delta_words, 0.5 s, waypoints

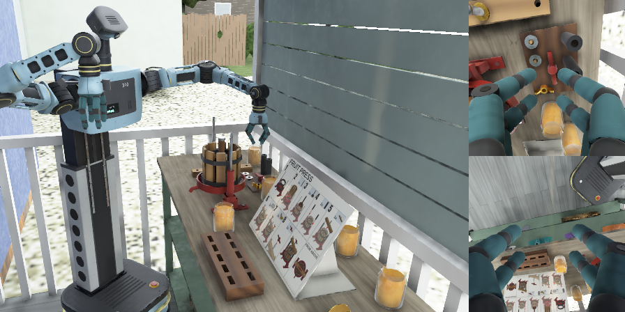R -407 307 1134, 0 100 0, -11 0 99, 57, tips 19 -37 131, 19 37 132, -19 36 131, -19 -36 131. L 116 544 1728, -1 100 0, 99 1 15, 24, tips 19 20 131, 19 -20 131, -19 -20 131, -19 20 131. Base. Camera 742, 1 34 94, 100 -2 0

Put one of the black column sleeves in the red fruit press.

R right 0 tipaway 0 close 1t500500500i500500500m500500500r500500500 L right 41 down 35 away 51 ccw 10 tipright 1 open 1i500500500m500500500r500500500 B500500500
